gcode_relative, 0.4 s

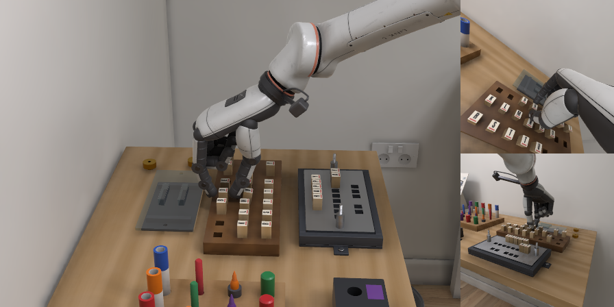R 504 -437 51, 5 -3 -100, 92 -38 6, 7, tips 21 46 177, 23 87 178, 8 62 105, -14 57 94, -30 56 84. Base. Camera 782 586 642, -25 -86 -44, -96 28 -2

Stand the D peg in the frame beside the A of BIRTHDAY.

G91 G1 X0.0 Y0.0 Z0.0 A0.0 B0.0 C0.0 S0.8
M100 (thumb) 0.6 5.3 -0.3
M100 (index) 0.2 -4.2 0.0
